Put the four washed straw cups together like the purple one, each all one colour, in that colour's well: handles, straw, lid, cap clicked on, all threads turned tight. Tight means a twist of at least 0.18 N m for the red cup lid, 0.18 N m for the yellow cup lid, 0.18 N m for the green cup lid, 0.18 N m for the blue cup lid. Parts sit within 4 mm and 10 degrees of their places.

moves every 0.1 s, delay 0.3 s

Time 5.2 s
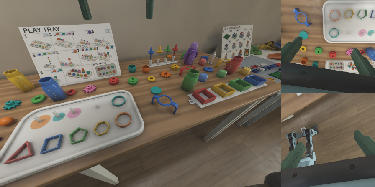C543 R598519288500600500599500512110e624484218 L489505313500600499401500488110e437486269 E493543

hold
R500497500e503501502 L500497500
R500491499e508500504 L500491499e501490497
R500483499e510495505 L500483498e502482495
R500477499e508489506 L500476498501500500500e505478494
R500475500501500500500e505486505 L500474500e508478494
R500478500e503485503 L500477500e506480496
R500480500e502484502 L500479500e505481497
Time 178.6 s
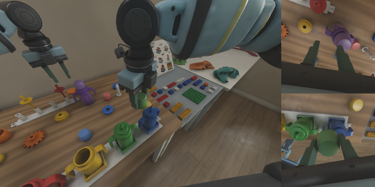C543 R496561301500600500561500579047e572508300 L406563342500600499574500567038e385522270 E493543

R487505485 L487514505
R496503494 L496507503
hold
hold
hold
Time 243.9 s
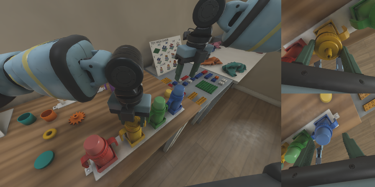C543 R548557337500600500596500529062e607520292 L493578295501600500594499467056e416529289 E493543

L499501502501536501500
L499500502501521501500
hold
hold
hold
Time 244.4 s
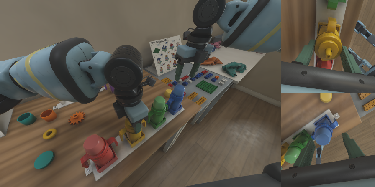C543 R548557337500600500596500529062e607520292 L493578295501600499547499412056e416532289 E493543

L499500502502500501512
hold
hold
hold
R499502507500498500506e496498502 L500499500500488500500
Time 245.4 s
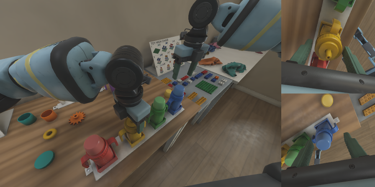C543 R546560345500600500593500536068e602520295 L493578295500600500581500441068e416530289 E493543

R497548520500481499500 L500499500500443499500e499488497
R499553512500481500500 L500500500500443500500
R499547506500485501500 L500500499500443500500
R499534502501490500500e502514501 L500500499500443499500e499490497
R500519501501495500500 L500500500500443499500
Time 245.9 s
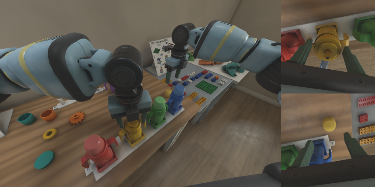C543 R544582360500600499575500566068e593531302 L492578295500600500590500543068e416525288 E493543

R500508500 L500500499500443500500e501488497
R500502500 L500500499500443500500
R500499500500500500500 L500500500500444499500e501488496
L500500500500443499500
L500500499500443500500e502487496
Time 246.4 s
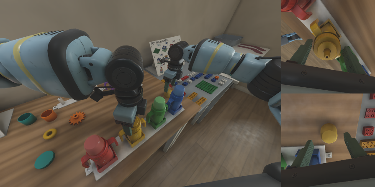C543 R544592361500600500569500573068e593536302 L492578295500600500504500600068e416519286 E493543

L500500499500443500500
L501500500500443499500e503486495
L500500500500443499500
L500499500500443500500e504485494
L500500500500443500500
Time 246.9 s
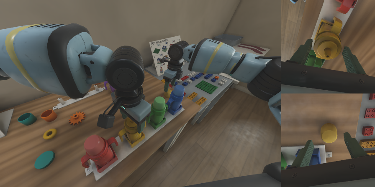C543 R544592360500600500569500573068e593536302 L492578295500600500414500550068e417512284 E493543

L501500500500444499500e505484493
R500500500 L501500500500443499500
L500500500500443500500e507483492
L500501500500450500500
L500501500501462500500
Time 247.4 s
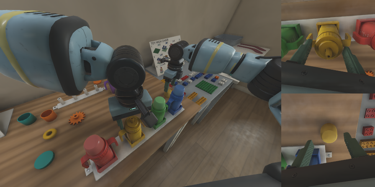C543 R544591360500600500569500573068e593536302 L493578295500600500415500447068e420503280 E493543

L500501500501476500475
L500501500500490500500
hold
hold
hold
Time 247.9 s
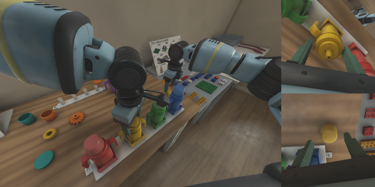C543 R544592360500600500569500573068e593536302 L493579295500600500461500408057e422498278 E493543

hold
R501511500 L500500500500525500500e497506503
R503521500 L500500500500549500500
R503523500 L500500501500558500500e493518509
R501519500 L500500501499559500500
R500516500 L499500500500559501500e495516507
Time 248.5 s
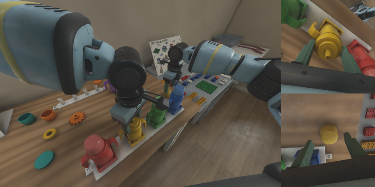C543 R545596360500600500569500573068e594538302 L493578295500600500431500428057e421501279 E493543

R500514500 L499500500500558501500
R500509500 L499500500500559501500e497514506
R500504500500500500475 L498500501500559501500
L498500501500558501500e499513505
R500501500 L498501501501558502500
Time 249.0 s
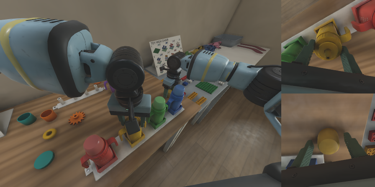C543 R545604360500600500569500573068e594542302 L493579295501600500405501530057e417511283 E493543

L498501501501559502500e500511504
L498501502501559502500
L499500502502558501500e499509503
L499500502502559501500
L500500502502559501500
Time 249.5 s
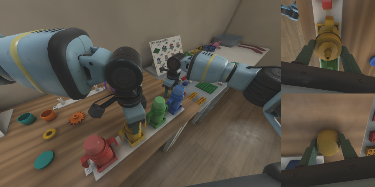C543 R545604360500600500569500573046e594542303 L492579295501600499485501599057e416519286 E493543

L500500502501558500500e502510503
L501500502501559500500
L501500502501559500500e500508502
L501500501501559500500
L500500501501557500500e501508502
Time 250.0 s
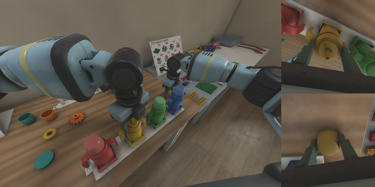C543 R545605360500600500569500573046e594542303 L492579295500600499582501558057e416525288 E493543

L500500500501546500500
L500500500500534500500
L500500500500523501500
L500500500500515501500
L499500500500512501500
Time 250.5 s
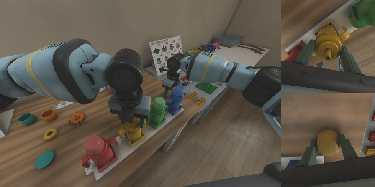C543 R545605360500600500569500573046e594543303 L493580296500600500595500469057e416530289 E493543

L499500500500511500500e501499500
L499500500500511500500
L499500500500511501500
L499500500500511501500
L499500500500511501500
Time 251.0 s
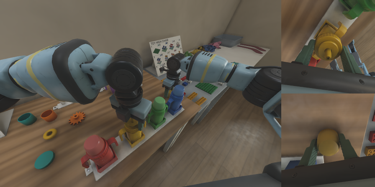C543 R545605360500600500569500573046e594542303 L493579295501600500584499446057e416530289 E493543

L499500500501511501500
L499500500501511501500
L499500501500511502500
L500500500500499500500
hold
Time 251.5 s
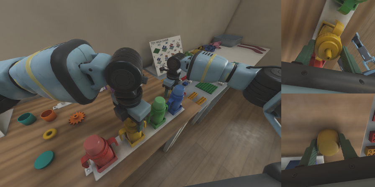C543 R545605360500600500569500573046e594542303 L493579295501600500572499431057e416532289 E493543

hold
hold
hold
L500500500500493500500
L500500500500488499515
L500500500500492500500
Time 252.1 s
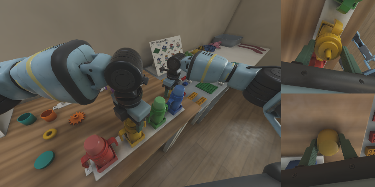C543 R545605360500600500569500573046e594542303 L493579295501600500573499431057e416532289 E493543

hold
hold
R500497500 L500498500
R500484500 L500490500
R500467500 L500481500
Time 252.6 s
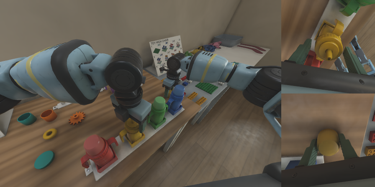C543 R545605360500600500569500573046e594542303 L493579295501600500580499440072e416532289 E493543

R500451499e501490499 L500473499e501483497
R500441498e497472498 L498468500500499500500e501480495
R497438495e495462497 L490470503500498500500e500490497
R491438490e494466496 L481476507500496500500e485488492
R483449479e495475496 L472487510500494500500
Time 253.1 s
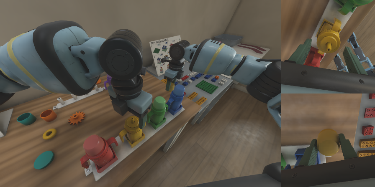C543 R545584360500600500568500573046e594534302 L492568295501600500580499440072e416525288 E493543

R475455469 L467491512500493500500
R468470459 L466495511500492500500
R464484453500501500500 L466498512500490501500e473497486
R462494451e494490499 L466499512500488501500e474489482
R461499451e490490500 L467499512500486500500
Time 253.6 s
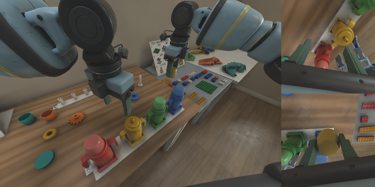C543 R534558347500600500568500573046e592520300 L478560300501600500586499450072e404523283 E493543

R461501450 L466499512500484500500
R461501450 L466500513500484500500
R460502450 L466501513500485500500
R461503451e473490502 L467501512500487500500
R464505453500499501500e472490501 L469501511500489500500
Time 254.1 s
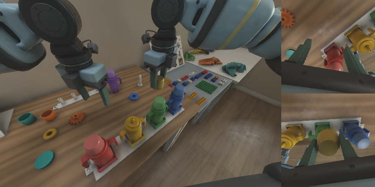C543 R513556319501600500569499572046e585515300 L459560307501600500597499475072e391521274 E493543

R468508458e472493501 L472501510500490501500
R476512469 L478502509500493501500
R485514482 L485503506500496500500
R493510492 L492502503
hold
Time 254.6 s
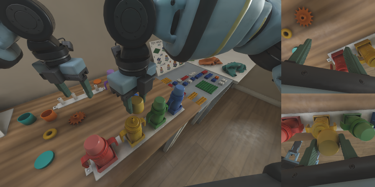C543 R495559296500600501568499573046e571511301 L443560313500600500600500495072e383524268 E493543

hold
hold
R501513501
R501525501500500500490
R501524500
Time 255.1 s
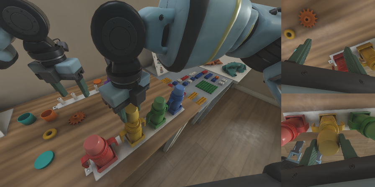C543 R493562294500600500568500573046e569512302 L441561314500600500600500497072e382524267 E493543

R501516500
R500510500
R500506500
R500505500
R500508500
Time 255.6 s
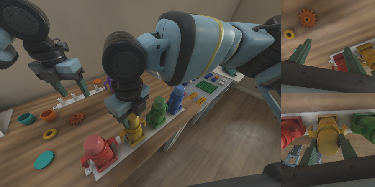C543 R493572294500600500569500573046e569517304 L441561314500600500600500497072e382524267 E493543

R500508500
R500511500500500500500
R500514500e500503501
R500515500
R500516500
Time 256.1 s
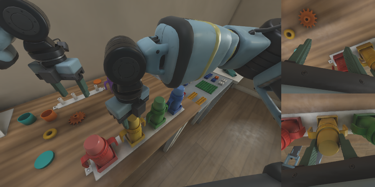C543 R493573294500600501569500573046e569518304 L441561314500600500600500497072e382524268 E493543

R500515500
R500508500
R500501499
R500500499
hold
hold
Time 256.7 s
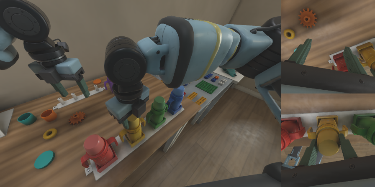C543 R493573294500600500569500573046e569517304 L441561314500600500600500497072e382524268 E493543

R500500500
R500500500500500500516
hold
hold
hold
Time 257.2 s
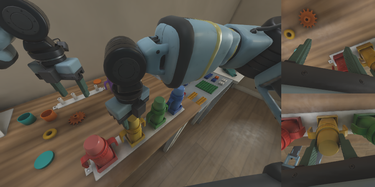C543 R493573294500600500569500573046e569517304 L441561314500600500600500497072e382524267 E493543

R500498500
R500488500
R501476500
R506466501
R513462502
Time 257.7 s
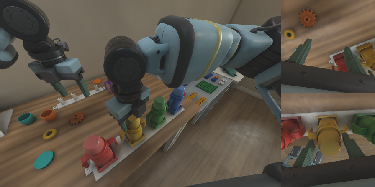C543 R493572294500600500569500573062e569516303 L441561314500600500600500497072e382524267 E493543

R524464503e523485491
R532471504499500499500e529487490
R529479504
R519487502
R509494501
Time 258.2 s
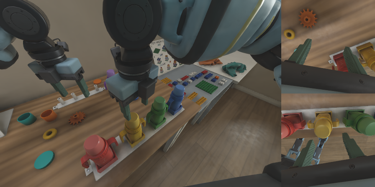C543 R501554295500600500569500573062e579509299 L441561314500600500600500497072e382524267 E493543

hold
hold
hold
hold
hold
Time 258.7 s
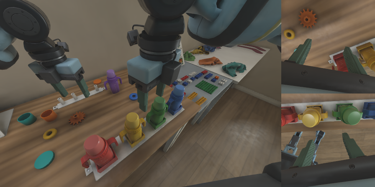C543 R508549296500600500568500573062e583508298 L441561314500600500600500497072e382524268 E493543

hold
hold
hold
hold
hold
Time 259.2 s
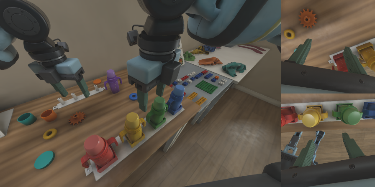C543 R508549296500600500568500573062e583508298 L441561314500600500600500497072e382524268 E493543

hold
hold
hold
hold
hold
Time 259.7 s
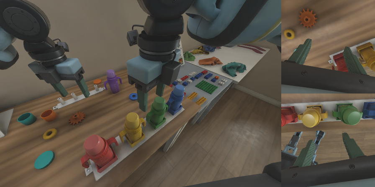C543 R508549296500600500568500573062e583508298 L441561314500600500600500497072e382524268 E493543

done
